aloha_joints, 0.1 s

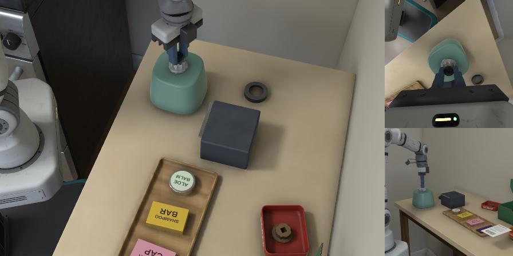R joints -1 6 107 0 67 -122, 494 12 141, 0 1 -100, 83 55 1, 23. Torso joints 385. Camera 347 -834 1077, 12 56 -82, 98 -20 0
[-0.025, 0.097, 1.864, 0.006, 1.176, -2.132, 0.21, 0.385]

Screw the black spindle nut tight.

[-0.025, 0.097, 1.864, 0.006, 1.176, -2.097, 0.00, 0.385]
